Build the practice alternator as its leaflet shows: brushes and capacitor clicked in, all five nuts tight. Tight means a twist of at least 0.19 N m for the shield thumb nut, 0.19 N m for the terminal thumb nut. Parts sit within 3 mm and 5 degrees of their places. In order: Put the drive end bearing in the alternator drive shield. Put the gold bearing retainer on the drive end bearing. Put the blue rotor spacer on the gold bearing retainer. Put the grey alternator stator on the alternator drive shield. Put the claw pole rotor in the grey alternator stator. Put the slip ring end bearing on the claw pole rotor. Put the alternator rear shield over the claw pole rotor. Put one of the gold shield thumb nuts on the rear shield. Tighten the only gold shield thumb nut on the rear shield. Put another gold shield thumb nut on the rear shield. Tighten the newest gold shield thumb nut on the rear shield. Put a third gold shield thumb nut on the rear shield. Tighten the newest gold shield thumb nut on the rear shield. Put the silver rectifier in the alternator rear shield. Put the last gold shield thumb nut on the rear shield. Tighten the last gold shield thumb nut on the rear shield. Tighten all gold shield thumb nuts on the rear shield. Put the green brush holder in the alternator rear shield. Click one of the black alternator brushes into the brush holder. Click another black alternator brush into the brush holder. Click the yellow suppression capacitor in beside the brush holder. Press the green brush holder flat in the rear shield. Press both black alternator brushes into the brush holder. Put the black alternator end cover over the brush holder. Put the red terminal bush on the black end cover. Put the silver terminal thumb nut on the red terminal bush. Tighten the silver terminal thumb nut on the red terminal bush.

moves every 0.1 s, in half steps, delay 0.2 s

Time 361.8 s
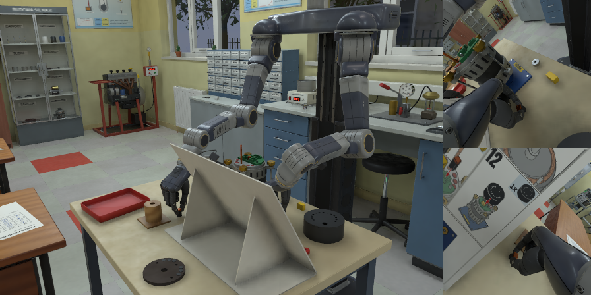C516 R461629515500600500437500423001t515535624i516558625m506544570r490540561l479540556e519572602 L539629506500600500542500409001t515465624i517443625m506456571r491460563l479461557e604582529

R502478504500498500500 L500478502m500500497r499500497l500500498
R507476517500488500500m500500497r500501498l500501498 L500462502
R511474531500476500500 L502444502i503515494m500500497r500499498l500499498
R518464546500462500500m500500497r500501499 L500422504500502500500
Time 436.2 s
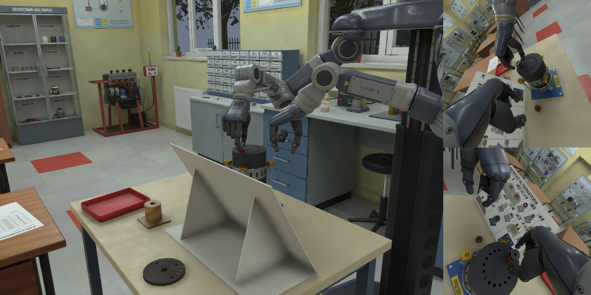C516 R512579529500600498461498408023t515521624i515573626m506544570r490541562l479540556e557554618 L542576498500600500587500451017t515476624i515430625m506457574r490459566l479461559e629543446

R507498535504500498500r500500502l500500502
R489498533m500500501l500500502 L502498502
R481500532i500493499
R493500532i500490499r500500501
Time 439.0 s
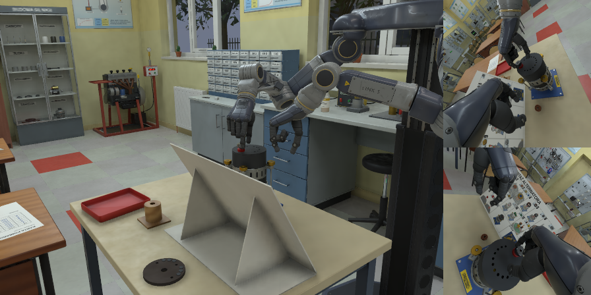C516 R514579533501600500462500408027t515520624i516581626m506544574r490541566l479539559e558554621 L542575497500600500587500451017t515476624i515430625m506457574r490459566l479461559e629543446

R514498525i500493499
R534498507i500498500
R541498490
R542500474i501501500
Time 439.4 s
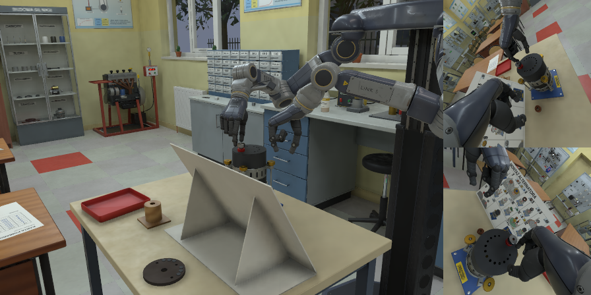C516 R512579539500600500461500408023t515520624i515573625m506544574r490541566l479539559e561556625 L541575499501600500587499451017t515476624i515430625m506457574r490459566l479461559e628543446

R533500465
R515502467i500508501
R490500479i500508501
R472500496i500502501
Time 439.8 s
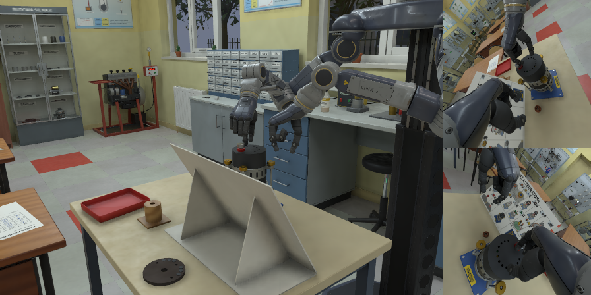C516 R519579536500600500461500408021t515520625i516568624m506544574r490541566l479539559e561557623 L542575499500600500587499451017t515476624i515430625m506457574r490459566l479461559e628543446

R463498511i499501500
R460498525
R465500535i498495499
R487500537i499491499e504496518
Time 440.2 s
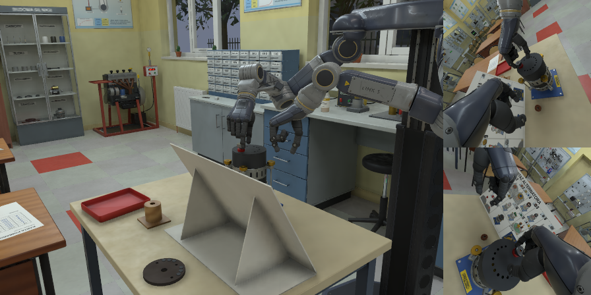C516 R514579533501600500462500408027t515520624i516580626m506544574r490541566l479539559e558555621 L542575498500600500587500451017t515476624i515430625m506457574r490459566l479461559e629543446

R514498525i500492500
R534498507i500498500
R541500490
R542500476i501501500
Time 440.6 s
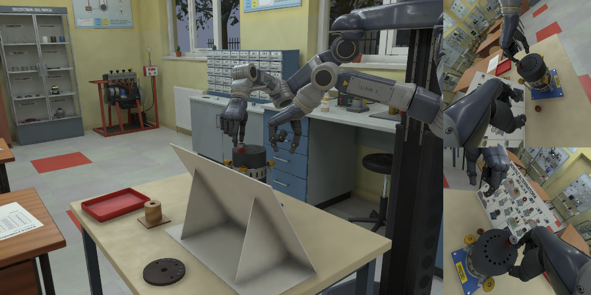C516 R511579539500600500461500408024t515520624i515573625m506544574r490541566l479539559e560555624 L541575498501600500587499451017t515476624i515430625m506457574r490459566l479461559e628543446

R535500465
R515500465i500508501
R490500477i500508501
R472500496i500502500
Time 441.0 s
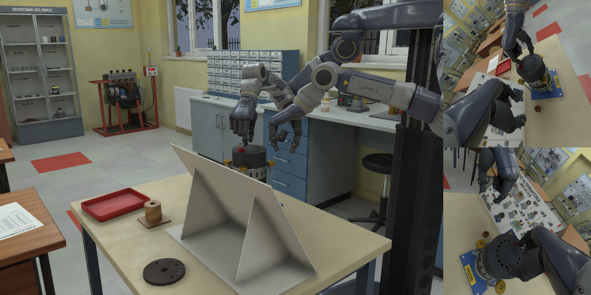C516 R519579536500600500461500408021t515520625i516568625m506544574r490541566l479539559e561557623 L542575499500600500587499451017t515476624i515430625m506457574r490459566l479461559e628543446

R463498513
R460498527i498500500
R467500533i498495500
R489500535i498490500
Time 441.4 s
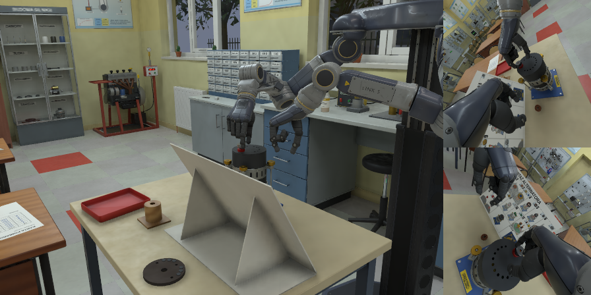C516 R515579532501600500462500408026t515520624i517579626m506544574r490541566l479539559e559555620 L542575498500600500587500451017t515476624i515430625m506457574r490459566l479461559e629543446

R514498527i500491500e508502519
R531498509i500497500
R539498489i501500500
R540500473
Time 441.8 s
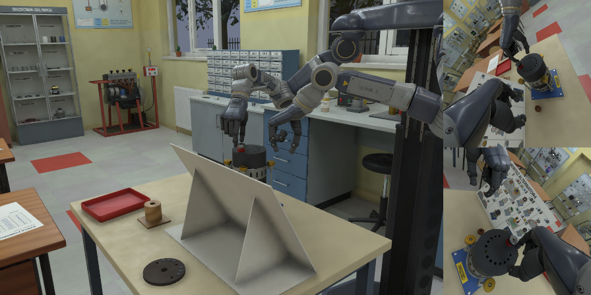C516 R512579539500600500461500408023t515520624i514572626m506544574r490541566l479539559e561556625 L541575499501600500587499451017t515476624i515430625m506457574r490459566l479461559e628543446

R533500465i501504500
R515502467i500508501
R492502479i499509500
R472500496i499503500
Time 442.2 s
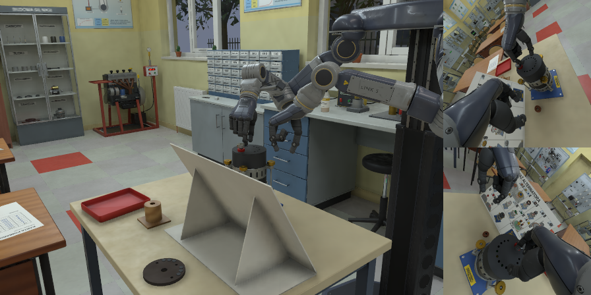C516 R519579535500600500461500408022t515520625i516570625m506544574r490541566l479539559e561557622 L542575498500600500587499451017t515476624i515430625m506457574r490459566l479461559e629543446

R463498511i499502500
R458498524
R467498535i498495500
R489500537i499491499
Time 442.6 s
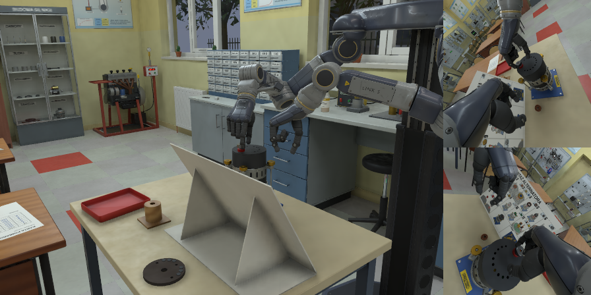C516 R515580532501600500462500408026t515520624i516579626m506544574r490541566l479539559e559555620 L542575498500600500587500451017t515476624i515430625m506457574r490459566l479461559e629543446

R514498525i500493499
R534498507i500498500e509506513
R541498488
R540500473i501500500
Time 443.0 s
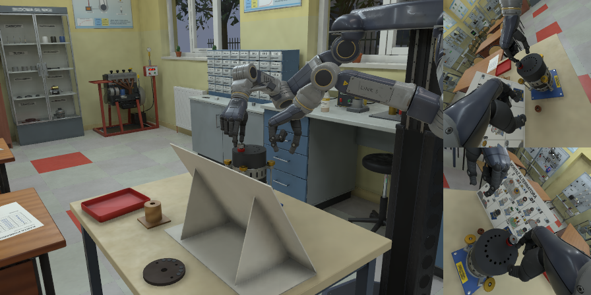C516 R511580539501600500461500408024t515520624i515573625m506544574r490541566l479539559e560556624 L541575498501600500587499451017t515476624i515430625m506457574r490459566l479461559e628543446

R535500469i501504501
R520502480i500508501
Ri500507501
Ri499501500
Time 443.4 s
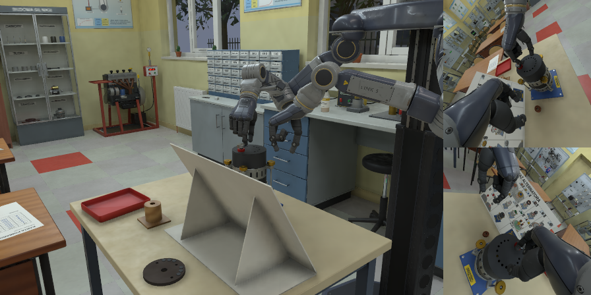C516 R519579535500600500461500408023t515520625i515571625m506544574r490541566l479539559e561557623 L542575498500600500587499451017t515476624i515430625m506457574r490459566l479461559e628543446

R502498502
hold
Ri500499500
R500498502
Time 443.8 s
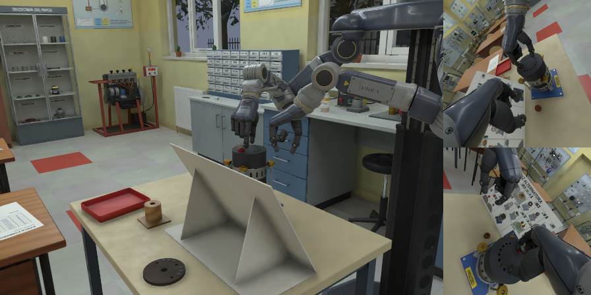C516 R519580534501600500461500408024t515520624i515574626m506544574r490541566l479539559e561557623 L542575498500600500587500451017t515476624i515430625m506457574r490459566l479461559e629543446

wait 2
R502498502i499499499
hold
R502498500
R499500492
R493500483500500502500
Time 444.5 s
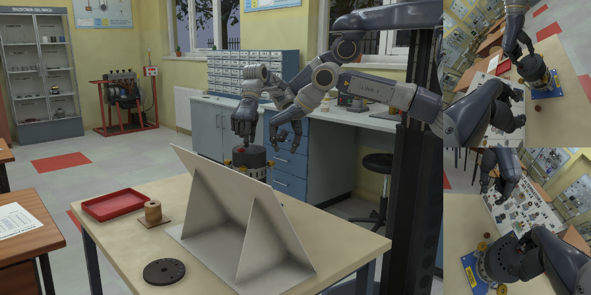C516 R519580535500600500461500408023t515520624i515573625m506544574r490541566l479539559e561557623 L542575498500600500587500451017t515476624i515430625m506457574r490459566l479461559e628543446

R481500490i499502501
R468498503
R458498516i498505501
R451500530
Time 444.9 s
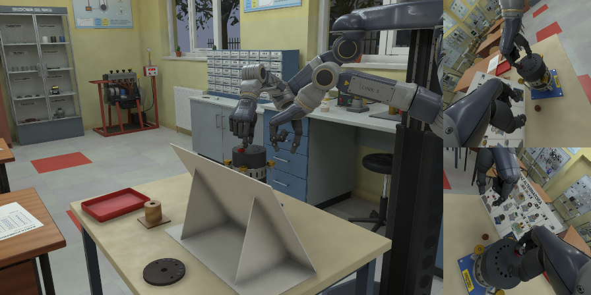C516 R517580532501600500462500407022t515520624i517569625m506544574r490541566l479539559e559556621 L542575498500600500587500451017t515476624i515430625m506457574r490459566l479461559e629543446

R462502541i497499500
R495502538i498492499
R524498520i500496500
R542496500
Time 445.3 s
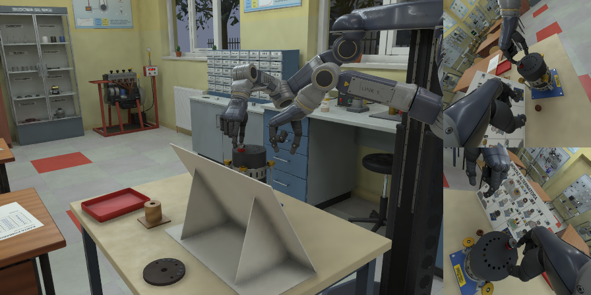C516 R510580538500600500461500408025t515520624i514576626m506544574r490541566l479539559e560555623 L541576498501600500587499451017t515476624i515430625m506457574r490459566l479461559e628543446

R544496480i501498500e502502498
R541498467
R532496473i501504500
R519494486i500507501
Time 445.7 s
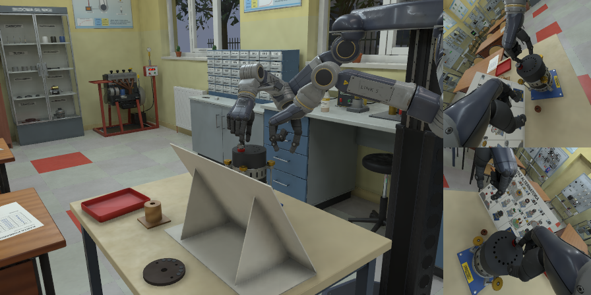C516 R518579537499600500460499408021t515520624i515567625m506543574r490541566l479539559e561557624 L542575499500600500587499451017t515476624i515430625m506457574r490459566l479461559e628543446

R508484497i500502500
R504476502
R504468504
R504462502
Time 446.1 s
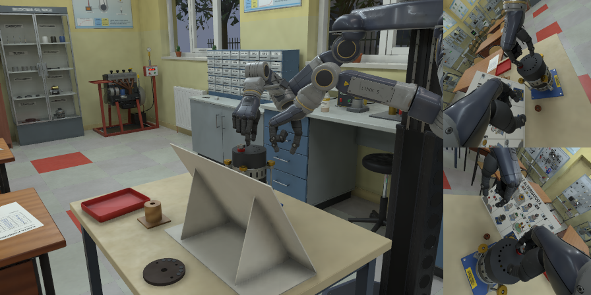C516 R520577534500600500461500408024t515520625i515574626m506544574r490541566l479539559e561557623 L542576498501600500587500451017t515476624i515430625m506457574r490459566l479461559e629543446

R504462498
R502470498
R502480500
hold
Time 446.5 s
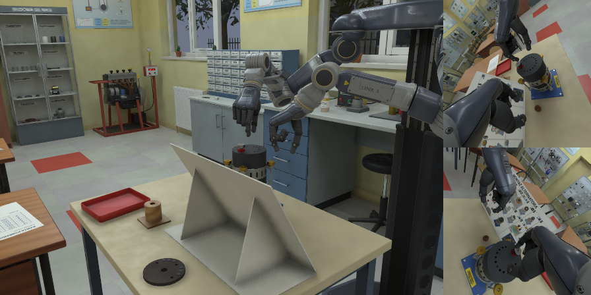C516 R520569535499600500461500408024t515520624i515573625m506544574r490541566l479539559e557553622 L542575498500600500587500451017t515476624i515430625m506457574r490459566l479461559e629543446

hold
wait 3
R502500498
hold
R502500500
